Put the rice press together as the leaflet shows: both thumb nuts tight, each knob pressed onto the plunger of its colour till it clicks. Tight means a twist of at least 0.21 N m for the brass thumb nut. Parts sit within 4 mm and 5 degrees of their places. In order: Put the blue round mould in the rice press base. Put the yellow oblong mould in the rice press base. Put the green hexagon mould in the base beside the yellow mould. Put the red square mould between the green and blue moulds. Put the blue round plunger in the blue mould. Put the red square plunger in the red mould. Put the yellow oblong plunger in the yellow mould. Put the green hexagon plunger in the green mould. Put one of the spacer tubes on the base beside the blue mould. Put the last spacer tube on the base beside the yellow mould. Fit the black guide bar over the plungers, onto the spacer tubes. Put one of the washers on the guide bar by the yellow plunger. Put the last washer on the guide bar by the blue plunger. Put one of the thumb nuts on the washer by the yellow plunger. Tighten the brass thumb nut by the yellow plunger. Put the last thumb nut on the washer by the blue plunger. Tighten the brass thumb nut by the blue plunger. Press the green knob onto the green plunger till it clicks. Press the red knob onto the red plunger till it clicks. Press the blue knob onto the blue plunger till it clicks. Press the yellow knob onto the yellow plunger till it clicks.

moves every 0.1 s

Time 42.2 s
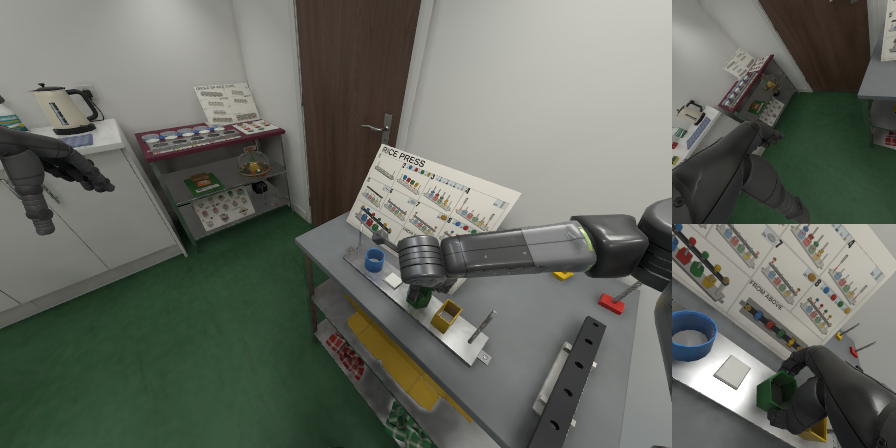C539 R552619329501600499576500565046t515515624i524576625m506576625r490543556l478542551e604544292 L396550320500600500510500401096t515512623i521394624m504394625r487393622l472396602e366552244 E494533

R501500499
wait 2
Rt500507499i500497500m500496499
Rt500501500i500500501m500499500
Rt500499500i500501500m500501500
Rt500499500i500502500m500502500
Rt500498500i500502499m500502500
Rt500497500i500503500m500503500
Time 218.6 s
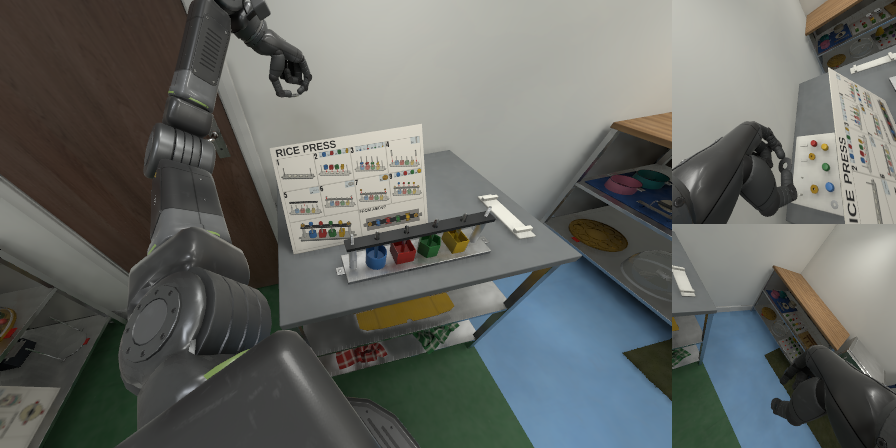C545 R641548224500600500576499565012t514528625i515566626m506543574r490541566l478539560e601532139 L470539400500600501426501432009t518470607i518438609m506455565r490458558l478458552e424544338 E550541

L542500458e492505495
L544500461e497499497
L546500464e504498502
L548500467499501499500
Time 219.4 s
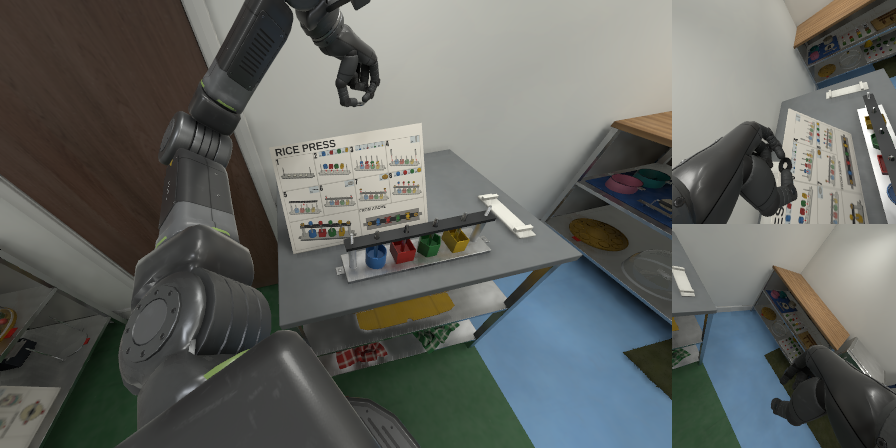C545 R641548224500600500576499565012t514528625i515566626m506543574r490541566l478539560e601532139 L507539374501600500426501433009t518470607i518438609m506455565r490458558l478458552e431541341 E550541

L549500473
L550500473e532486507
L550499475
L551498477
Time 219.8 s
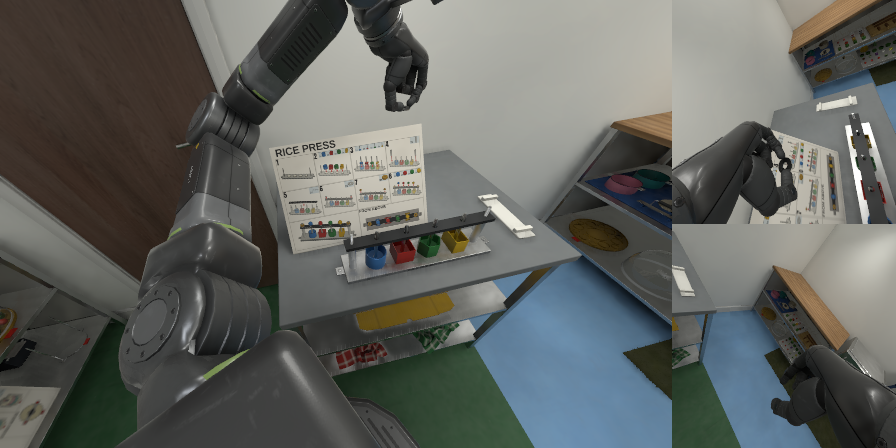C545 R641548224500600500576499565012t514528625i515566626m506543574r490541566l478539560e601532139 L531539362501600500426501433009t518470607i518438609m506455565r490458558l478458552e445536345 E550541

L553500480
L553500484
L554499488
L554499490501500499500
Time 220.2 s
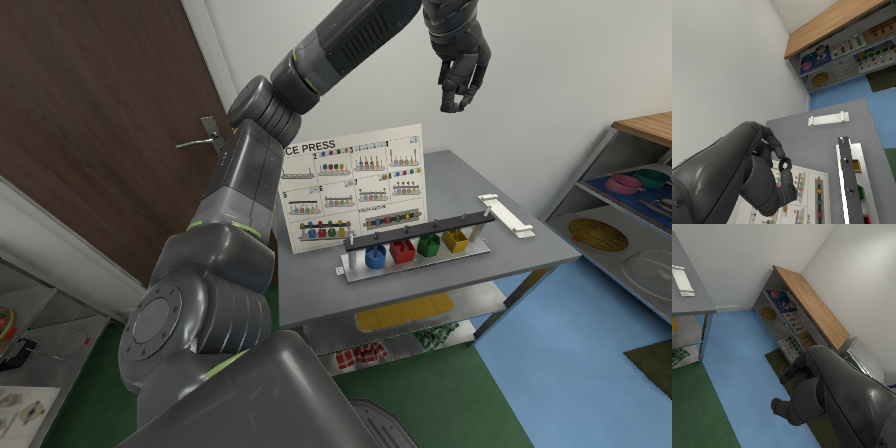C545 R641548224500600500576500565012t514528625i515566626m506543574r490541566l478539560e601532139 L553539357501600500426500433009t518470607i518438609m506455565r490458558l478458552e464532345 E550541

L554500491e546488491
L553505491
L551511492
L545523493
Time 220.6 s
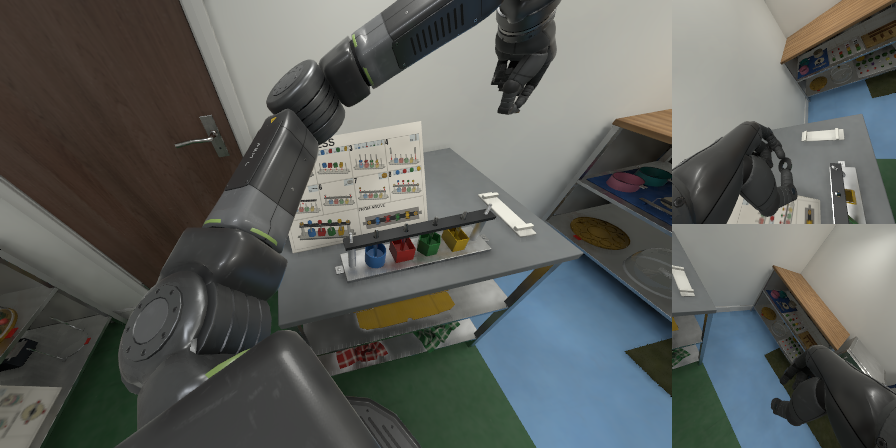C545 R640547224500600501576499565012t514528625i515566626m506543574r490541566l478539560e600531139 L576542353501600500426501433009t518470607i518438609m506455565r490458558l478458552e483528341 E550541

L535536495
L522547497
L510552499
L503555500e495526507
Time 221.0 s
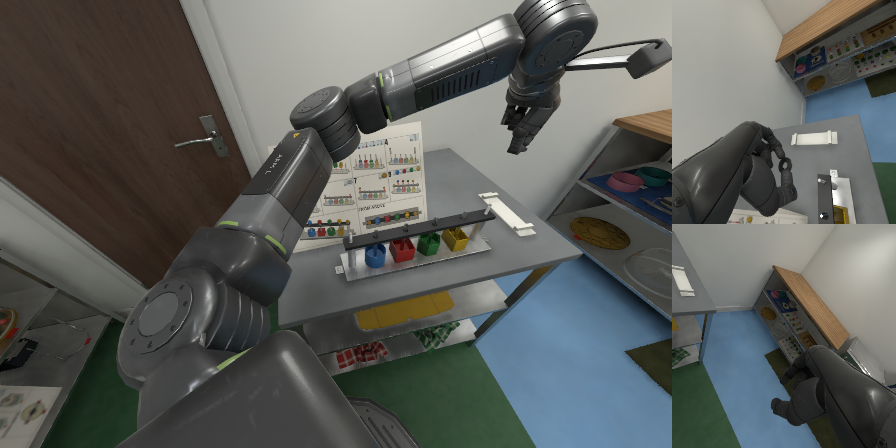C545 R640548224500600501576500565012t514528625i515566626m506543574r490541566l478539560e600532139 L584562352501600501426501433009t518470607i518438609m506455565r490458558l478458552e490536341 E550541

L499556500500500499500e492524507
L498554500
L498555500500500499500
L499545500
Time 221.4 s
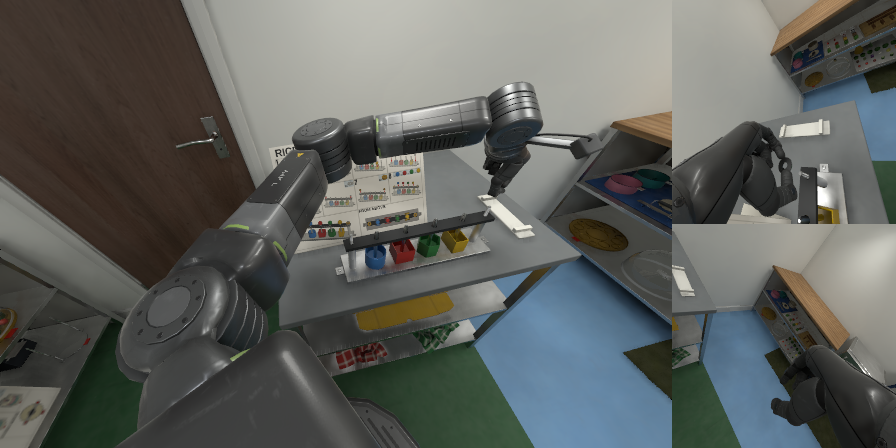C545 R641549224500600501576500565012t514528625i515566626m506543574r490541566l478539560e601532139 L585586352502600501426502433009t518470607i518438609m506455565r490458558l478458552e488548344 E550541

L499533500
L498519500
L498507500
hold
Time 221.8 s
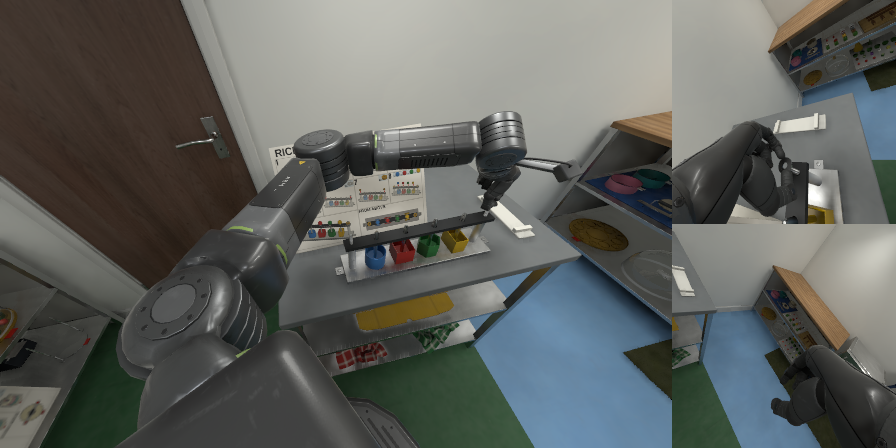C545 R640548224500600501576499565012t514528625i515566626m506543574r490541566l478539560e601532139 L585594352502600501426502433009t518470607i518438609m506455565r490458558l478458552e487553344 E550541

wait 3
L498499500
L497499501
hold
hold
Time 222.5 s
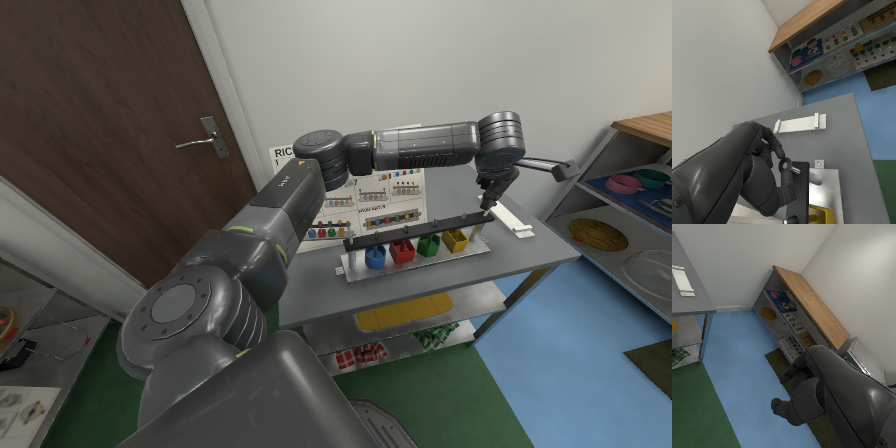C545 R641549224500600501576499565012t514528625i515566626m506543574r490541566l478539560e601532139 L585594352502600501426502433009t518470607i518438609m506455565r490458558l478458552e486553344 E550541

hold
L498502499499500499500
L498505499
L498506499499500499500
